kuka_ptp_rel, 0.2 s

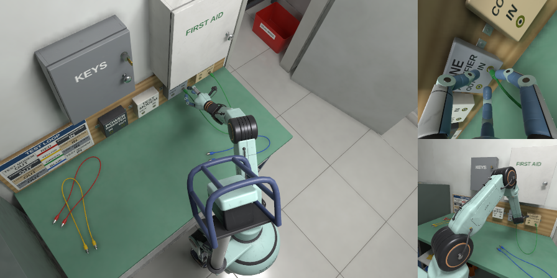R joints 24 32 107 -39 -42 -155, 652 -195 163, 93 2 -36, -36 0 -93, 33, tips 0 -24 147, 21 13 147, -21 12 147. Torso joints 264. Base. Camera -104 521 1677, 28 -37 -89, -61 -78 13

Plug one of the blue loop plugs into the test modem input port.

PTP_REL {A1 0.90, A2 -3.66, A3 4.14, A4 -0.11, A5 0.03, A6 -0.25}
